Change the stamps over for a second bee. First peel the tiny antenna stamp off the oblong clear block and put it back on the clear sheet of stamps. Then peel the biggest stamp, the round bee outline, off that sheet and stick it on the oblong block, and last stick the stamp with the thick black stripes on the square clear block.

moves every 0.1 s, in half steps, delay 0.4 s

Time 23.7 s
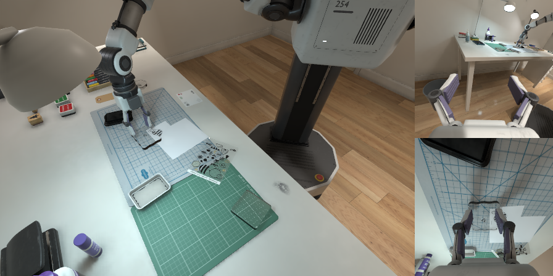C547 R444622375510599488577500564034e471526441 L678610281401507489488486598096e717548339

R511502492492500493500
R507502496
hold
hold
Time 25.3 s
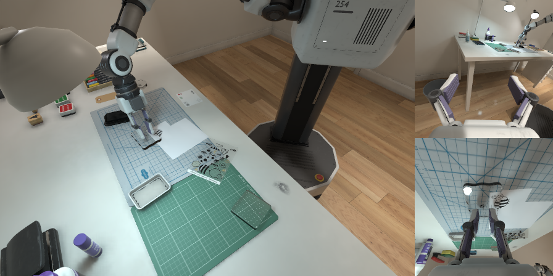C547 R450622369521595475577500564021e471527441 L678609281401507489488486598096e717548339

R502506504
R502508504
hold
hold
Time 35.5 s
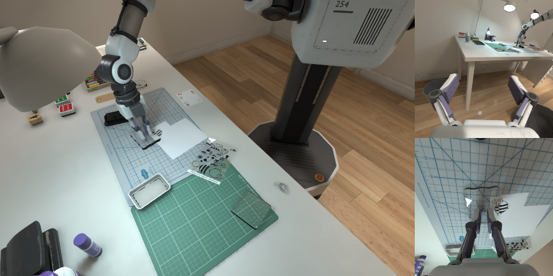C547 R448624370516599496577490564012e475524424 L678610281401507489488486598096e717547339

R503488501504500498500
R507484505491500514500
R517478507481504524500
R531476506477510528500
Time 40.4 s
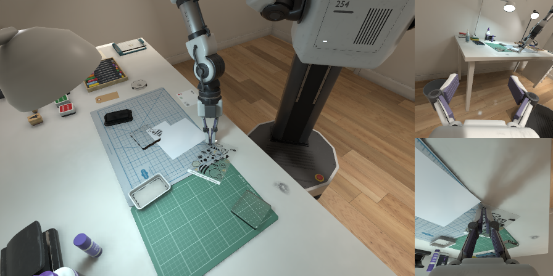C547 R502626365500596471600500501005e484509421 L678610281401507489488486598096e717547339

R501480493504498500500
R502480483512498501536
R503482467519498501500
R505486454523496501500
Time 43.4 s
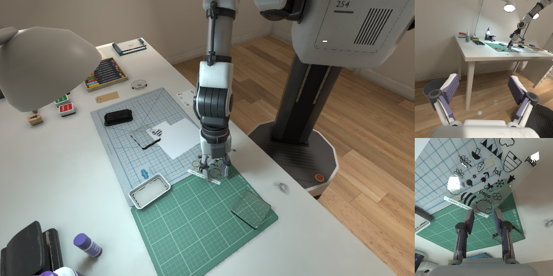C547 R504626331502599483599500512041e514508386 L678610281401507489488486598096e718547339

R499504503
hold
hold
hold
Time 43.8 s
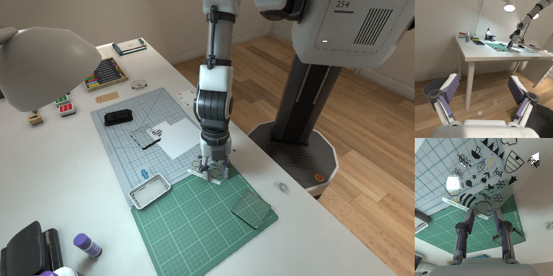C547 R504627331502599483599500512041e514509385 L678610281401507489488486598096e718547339

R499502503500500500490
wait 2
R499502503
R499502503499500498500
R497502504501500493494
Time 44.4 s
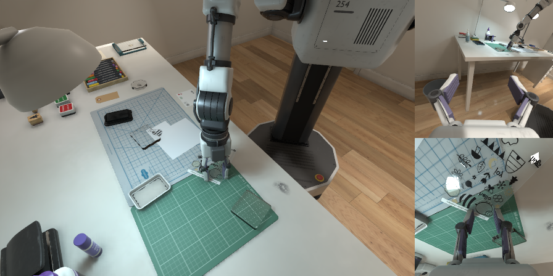C547 R504627331502599483599500512039e514509385 L678610281401507489488486598096e717547339

R496500502502500487500
R496498502503500480500
R495498503502500478500
R495496503503500476500
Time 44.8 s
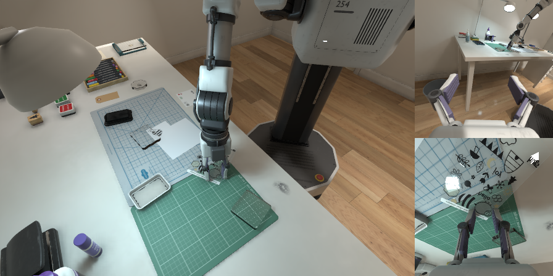C547 R504627331503598483599499512035e513509385 L678610281401507489488486598096e717547339

R495496503504500473500
R494494501503500471500
R496494500501500477500
R499492503498500496500
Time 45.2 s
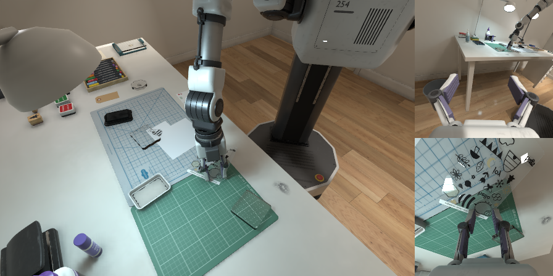C547 R504626331515598485598487512035e508512387 L678610281401507489488486598096e717547339

R502490504497500515500
R497478511496500530500
R483468518497500536500
R462462530497500533500
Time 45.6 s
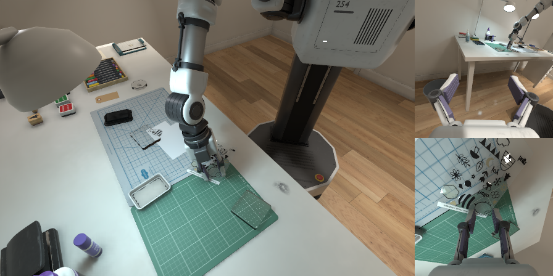C547 R503625331530594486595471512035e504515389 L678610281401507489488486598096e718547339

R442464540498500526500
R425476550498500517500
R412488557499500507500
R405496560
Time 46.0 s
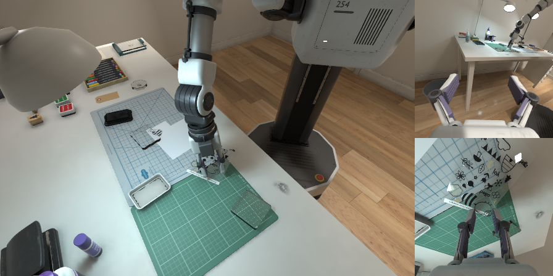C547 R501621333512598484599490512035e507506393 L678610281401507489488486598096e718547339

R404498563
R406500562
R406500562
R406502562
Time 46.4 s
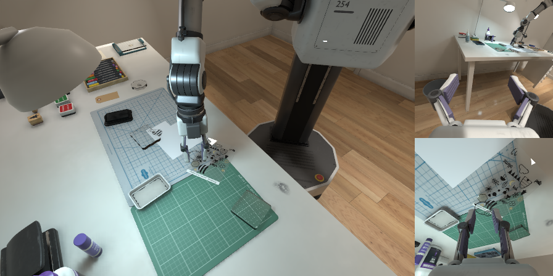C547 R486616343503598482599499513035e493505408 L678610281401507489488486598096e717547339

R408504561
R418508554
R430514547
R449518537
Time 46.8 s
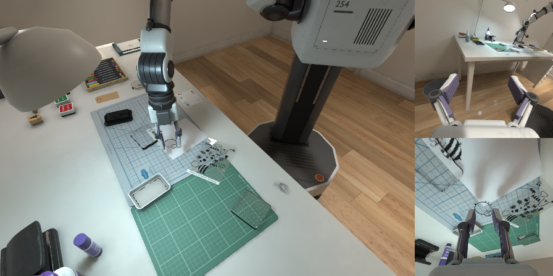C547 R467617355503598482599499513035e480513425 L678609281401507489488486598096e717548339

R462520527
R479516516
R490508510501500502500
hold
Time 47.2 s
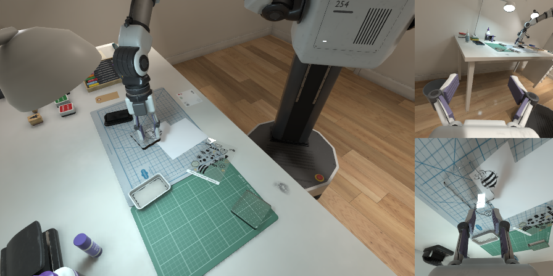C547 R452619365503598482599499513035e474520435 L677609281401507489488486598096e717548339

R500498504
hold
hold
hold
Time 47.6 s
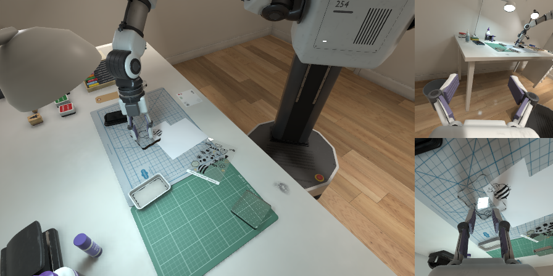C547 R447622367502598483599500513035e473522436 L677610281401507489488486598096e717548339

hold
R505496502
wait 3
R503500505
R504502507
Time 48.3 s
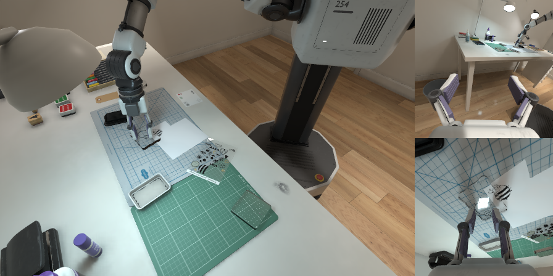C547 R448622367502598483599500513035e473522436 L677609281401507489488486598096e717548339

R503506505
R502506504
R501506502
R501502502500500500510
R502500504500500500506
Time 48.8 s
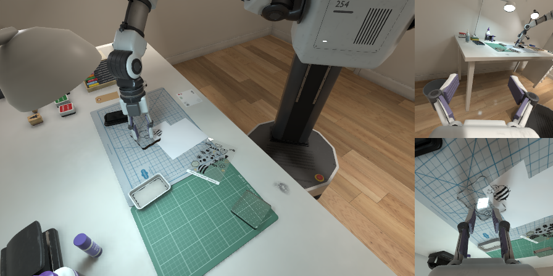C547 R448622368502598483599500513035e473523436 L678609281401507489488486598096e717548339

hold
hold
hold
R501490502
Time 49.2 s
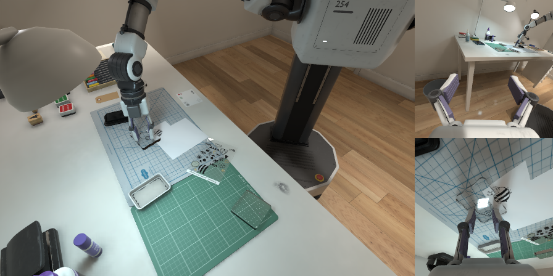C547 R448624368502598483599500513044e473523435 L678610281401507489488486598096e717548339

R501484502500500500473
hold
hold
hold
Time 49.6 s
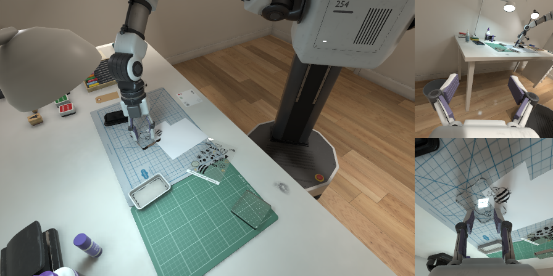C547 R448624368502598483599500513041e473523435 L678609281401507489488486598096e717548339

hold
R502502504
R502506504
R504506503
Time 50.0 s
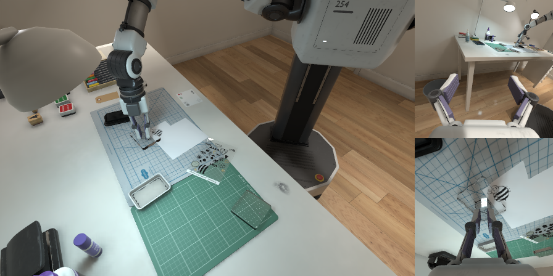C547 R448622368502598483599500513014e473523436 L678609281401507489488486598096e717548339

hold
hold
R501500502
hold
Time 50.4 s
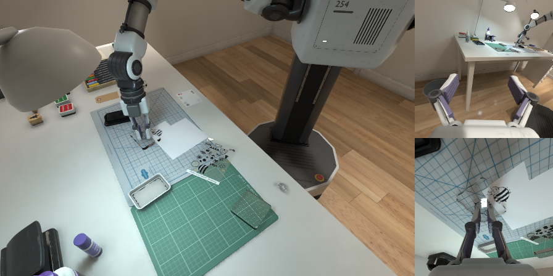C547 R448623368502599483599500513014e473523436 L678609281401507489488486598096e717547339

R501496502
R502490504
R507484501498498501500
R513478495498492501500
R527474487497486499525
R541474480495478498500
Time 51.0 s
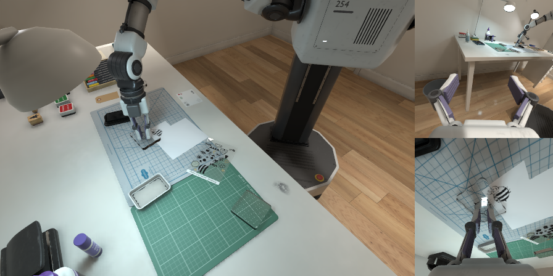C547 R448623368502599483599500513014e473523436 L678610281401507489488486598096e717548339

R555478471495472498500
R563486466492466498500
R569492463491462496500
R570496462491460496500
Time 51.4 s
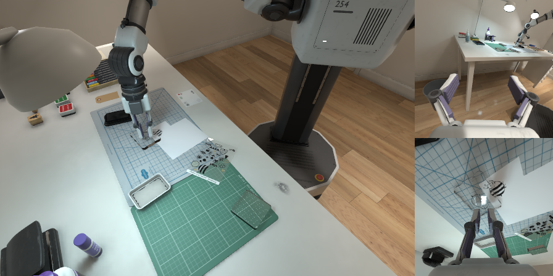C547 R454618364505598481597500524038e474520436 L678609281401507489488486598096e717548339

R570498462493460495500
R570498462493462495500
R571498459492462493500
R571498459492460493500
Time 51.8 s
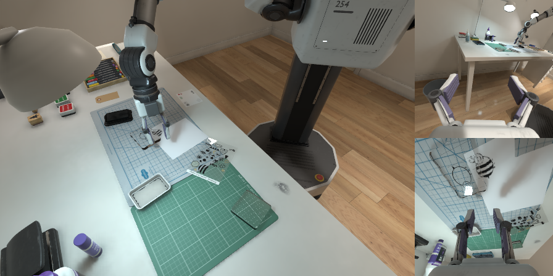C547 R466617357511597478589500546039e478515428 L677610281401507489488486598096e717547339

R569498460492460493500
R569500460493460492500
R564506463493464492500
R557516467494468494500
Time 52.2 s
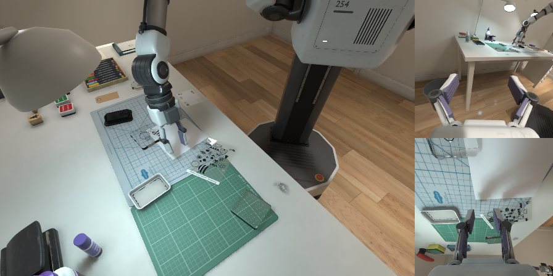C547 R480617348520595478573500568039e485511416 L678610281401507489488486598096e717547339

R545526474496476493500
R533530482497482495500
R521528489498488496500
R511518494
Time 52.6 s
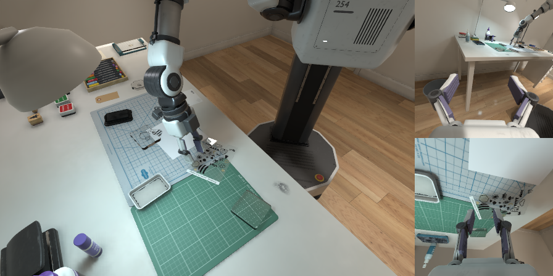C547 R494619340530594482552500585039e493510403 L678610281401507489488486598096e717547339

R504508500497498499500
hold
hold
hold
